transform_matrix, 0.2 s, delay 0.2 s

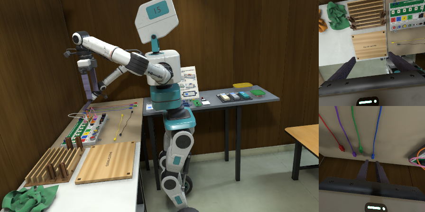R 726 -412 849, 71 -5 -70, 7 100 0, 27. L 410 379 1189, 0 0 -100, 0 -100 0, 128. Base. Camera 100 1493 1481, -1 -94 -34, -99 5 -10
right matrix: -0.703 0.071 0.708 0.726 0.052 0.997 -0.048 -0.412 -0.709 0.003 -0.705 0.849; gripper: 0.027
left matrix: 1.000 0.001 0.000 0.410 0.001 -1.000 -0.001 0.379 0.000 0.001 -1.000 1.189; gripper: 0.128
base: 0.000 0.000 0.000

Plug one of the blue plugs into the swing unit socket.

right matrix: -0.702 0.064 0.709 0.726 0.046 0.998 -0.044 -0.411 -0.710 0.002 -0.704 0.846
